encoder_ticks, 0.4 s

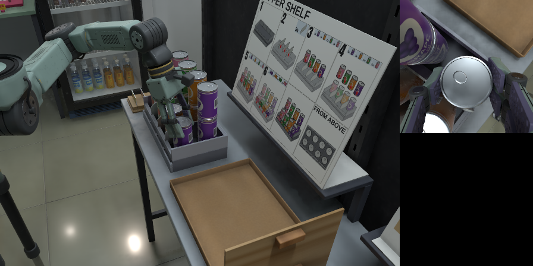R joints -69 90 70 131 80 85 -10, 620 -39 118, 20 -27 -94, -80 -60 0, 51. Torso joints 620. Base. Camera 385 -776 655, 29 75 -59, 93 -37 -1
1264,3075,2849,3539,2961,3014,1930,51,620,0,0,2048

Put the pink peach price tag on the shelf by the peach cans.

1264,3074,2851,3540,2963,3014,1930,64,620,0,0,2048
